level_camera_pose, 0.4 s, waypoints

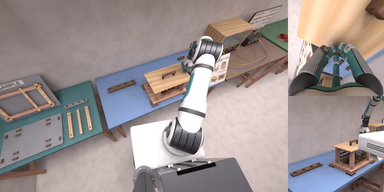R 383 784 726, 0 100 1, -3 -1 100, 15, tips 0 -10 148, 13 -5 148, 11 16 147, -10 14 147, -11 -3 148. Base. Camera 1004, 0 87 50, 100 0 0
R596696431500600501497499600015t500500500i500500500m500500500r500500500l500500500 B500500500

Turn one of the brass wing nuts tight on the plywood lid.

R596696431500600501497499600000t500514492i481507489m490486491r511485490l521507486
